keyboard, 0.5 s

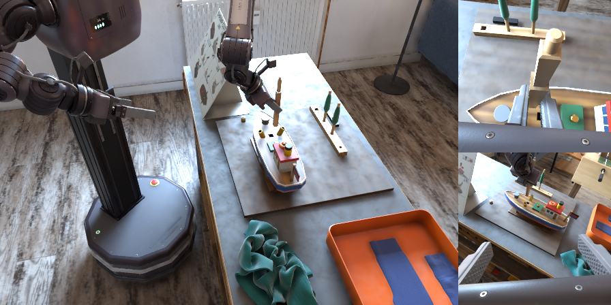R -223 543 715, 73 52 44, 63 -28 -72, 110. L 148 746 984, 63 76 14, 21 0 -98, 13. Base. Camera 945, -1 69 72, 100 1 0

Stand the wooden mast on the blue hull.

L> a13 f17 s22 x13
